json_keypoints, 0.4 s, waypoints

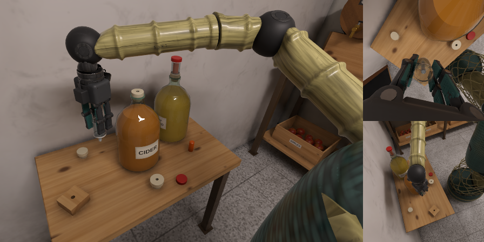R 598 365 267, 0 0 -100, -71 -71 0, 35. Camera 51 296 656, 77 -28 -57, -27 -96 10
{"arm": {"points": [597.5, 365.5, 387.1, 617.4, 384.6, 267.2, 578.5, 345.8, 267.1]}}

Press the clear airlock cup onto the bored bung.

{"arm": {"points": [647.4, 295.6, 508.7, 663.6, 310.7, 388.7, 631.6, 278.7, 388.8]}}
